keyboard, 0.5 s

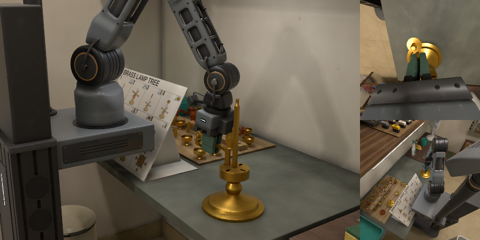R 82 388 1090, -12 99 11, 69 0 72, 6. Base. Camera 533, 0 28 96, 100 -1 0

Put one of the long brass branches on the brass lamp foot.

> a1 x6
